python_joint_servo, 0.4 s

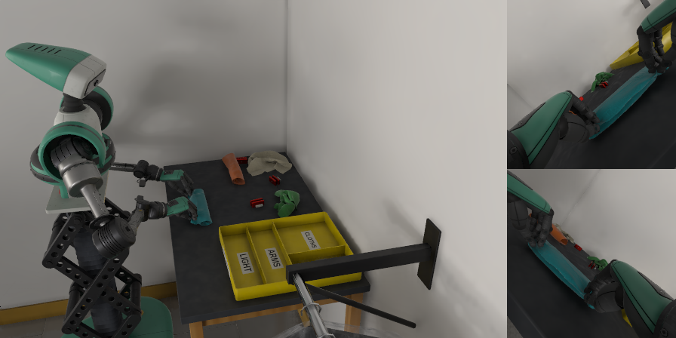R joints 33 50 -90 123 -44 -56 95, 367 -30 35, 51 22 -83, 77 32 55, 0, tips 15 39 125, 20 51 126, 3 49 125, -12 47 121, -28 49 109. L joints -35 20 -9 126 -3 -16 13, 370 153 32, 53 -13 -83, -81 22 -55, 0, tips 16 -39 125, 22 -52 126, 4 -51 125, -13 -47 122, -27 -49 109. Torso joints 345. Base. Camera 329 -1633 1069, 16 87 -47, 98 -19 -3
right.servo_j([0.582, 0.868, -1.575, 2.143, -0.768, -0.972, 1.661])
right.gripper.move(0.000)
right.move_thumb(0.015, 0.039, 0.125)
right.move_index(0.020, 0.051, 0.126)
right.move_middle(0.003, 0.049, 0.125)
right.move_ring(-0.012, 0.047, 0.121)
right.move_little(-0.028, 0.049, 0.109)
left.servo_j([-0.615, 0.342, -0.156, 2.207, -0.060, -0.279, 0.233])
left.gripper.move(0.000)
left.move_thumb(0.016, -0.039, 0.125)
left.move_index(0.022, -0.052, 0.126)
left.move_middle(0.004, -0.051, 0.125)
left.move_ring(-0.013, -0.047, 0.122)
left.move_little(-0.027, -0.049, 0.109)
torso.move(0.345)
base.move(0.000, 0.000, 0.000)

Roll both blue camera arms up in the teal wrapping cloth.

right.servo_j([0.563, 0.866, -1.592, 2.130, -0.825, -0.978, 1.702])
right.move_thumb(0.017, 0.060, 0.117)
right.move_index(0.020, 0.038, 0.121)
right.move_middle(0.004, 0.044, 0.122)
left.servo_j([-0.641, 0.330, -0.152, 2.193, -0.072, -0.234, 0.228])
left.gripper.move(0.001)
left.move_thumb(0.017, -0.060, 0.117)
left.move_index(0.020, -0.040, 0.121)
left.move_middle(0.005, -0.046, 0.122)
